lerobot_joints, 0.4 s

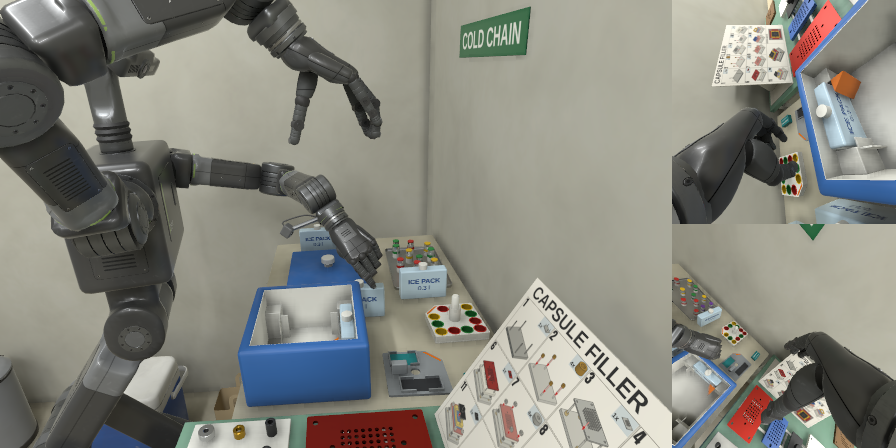R joints 4 132 31 105 121 -73 33, 378 -302 529, 0 0 -100, 100 0 0, 96, tips 15 -12 123, 21 106 124, 4 106 125, -13 107 122, -28 104 102. L joints 76 9 -81 94 52 -58 -3, 473 -139 174, 42 4 -91, -13 99 -2, 21, tips 15 -22 124, 15 -72 126, 7 -44 74, -10 -40 66, -22 -39 59. Torso joints 329. Base. Camera 235 -920 628, 20 91 -36, 97 -24 -6
{"right_j1.pos": 3.6, "right_j2.pos": 131.9, "right_j3.pos": 31.4, "right_j4.pos": 104.6, "right_j5.pos": 120.8, "right_j6.pos": -72.9, "right_j7.pos": 33.2, "right_grip.pos": 100, "right_thumb_x.pos": 15.0, "right_thumb_y.pos": -12.0, "right_thumb_z.pos": 123.1, "right_index_x.pos": 21.1, "right_index_y.pos": 105.6, "right_index_z.pos": 124.2, "right_middle_x.pos": 4.0, "right_middle_y.pos": 106.3, "right_middle_z.pos": 125.3, "right_ring_x.pos": -12.5, "right_ring_y.pos": 106.7, "right_ring_z.pos": 121.6, "right_little_x.pos": -28.1, "right_little_y.pos": 104.4, "right_little_z.pos": 102.2, "left_j1.pos": 75.6, "left_j2.pos": 9.2, "left_j3.pos": -81.3, "left_j4.pos": 93.5, "left_j5.pos": 52.0, "left_j6.pos": -58.1, "left_j7.pos": -3.3, "left_grip.pos": 22, "left_thumb_x.pos": 14.9, "left_thumb_y.pos": -21.6, "left_thumb_z.pos": 124.2, "left_index_x.pos": 15.4, "left_index_y.pos": -71.7, "left_index_z.pos": 125.6, "left_middle_x.pos": 6.5, "left_middle_y.pos": -43.7, "left_middle_z.pos": 73.8, "left_ring_x.pos": -9.9, "left_ring_y.pos": -40.0, "left_ring_z.pos": 65.9, "left_little_x.pos": -21.6, "left_little_y.pos": -38.5, "left_little_z.pos": 59.1, "t1.pos": 328.5, "forward.pos": 0.0, "left.pos": 0.0, "turn_left.pos": 0.0}

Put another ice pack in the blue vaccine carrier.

{"right_j1.pos": 3.6, "right_j2.pos": 131.9, "right_j3.pos": 31.4, "right_j4.pos": 104.6, "right_j5.pos": 120.8, "right_j6.pos": -72.9, "right_j7.pos": 33.2, "right_grip.pos": 100, "right_thumb_x.pos": 14.9, "right_thumb_y.pos": -12.0, "right_thumb_z.pos": 123.1, "right_index_x.pos": 21.1, "right_index_y.pos": 105.6, "right_index_z.pos": 124.2, "right_middle_x.pos": 3.9, "right_middle_y.pos": 106.3, "right_middle_z.pos": 125.3, "right_ring_x.pos": -12.6, "right_ring_y.pos": 106.7, "right_ring_z.pos": 121.6, "right_little_x.pos": -28.2, "right_little_y.pos": 104.3, "right_little_z.pos": 102.2, "left_j1.pos": 75.7, "left_j2.pos": 9.4, "left_j3.pos": -77.3, "left_j4.pos": 84.2, "left_j5.pos": 51.0, "left_j6.pos": -63.3, "left_j7.pos": 7.2, "left_grip.pos": 22, "left_thumb_x.pos": 15.2, "left_thumb_y.pos": -22.2, "left_thumb_z.pos": 124.2, "left_index_x.pos": 15.4, "left_index_y.pos": -71.7, "left_index_z.pos": 125.6, "left_middle_x.pos": 5.7, "left_middle_y.pos": -43.6, "left_middle_z.pos": 74.5, "left_ring_x.pos": -9.9, "left_ring_y.pos": -40.0, "left_ring_z.pos": 66.0, "left_little_x.pos": -21.3, "left_little_y.pos": -38.6, "left_little_z.pos": 59.2, "t1.pos": 328.5, "forward.pos": 0.0, "left.pos": -0.1, "turn_left.pos": 0.0}
